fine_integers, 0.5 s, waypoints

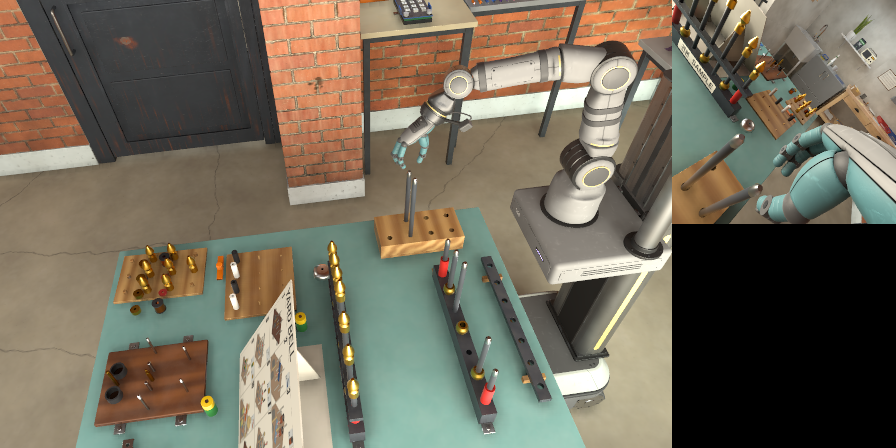R 496 -42 260, 1 0 -100, 99 17 0, 32, tips 13 17 105, 20 61 105, 5 61 105. Base. Camera 755 892 1070, -5 -68 -73, -99 12 -5
49636,-4212,26024,20215,24000,53,3155,1279,1715,10461,1991,6142,10493,543,6118,10549,0,0,0

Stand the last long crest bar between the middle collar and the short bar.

49630,-4222,16983,20240,24045,-46,3112,1286,1717,10466,1996,6144,10541,547,6140,10504,9,6,-4
